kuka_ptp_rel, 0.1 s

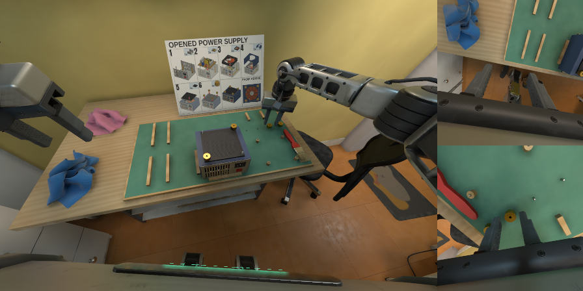R joints 80 24 -89 56 -96 83 -139, 578 -192 48, 0 0 -100, 16 99 0, 32. L joints 102 82 -70 139 107 -106 -107, 281 293 260, 16 3 -99, 23 -97 0, 61. Torso joints 450. Base. Head 3 51. Camera 116 4 457, 62 3 -78, 5 -100 0

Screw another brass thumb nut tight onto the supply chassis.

R: PTP_REL {A1 -0.40, A2 -0.20, A3 -0.09, A4 -0.45, A5 -0.13, A6 -0.45, A7 -0.22}
